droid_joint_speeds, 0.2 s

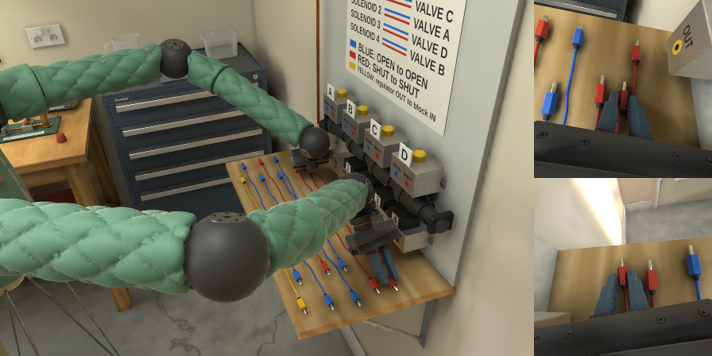R joints 90 31 -113 79 -118 92 -47, 938 -311 16, 14 -63 -77, -98 -18 -4, 15. L joints 91 22 -114 75 68 -95 139, 937 206 17, 12 64 -76, 99 -13 4, 15. Torso joints 649. Base. Camera 519 -927 757, 20 82 -54, 96 -29 -7

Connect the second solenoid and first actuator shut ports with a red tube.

[0.00, 0.00, 0.00, 0.00, 0.00, 0.00, 0.00, 1.00, 0.00, 0.00, 0.00, 0.00, 0.00, 0.00, 0.00, 1.00, 0.000, 0.000, 0.000, 0.00]
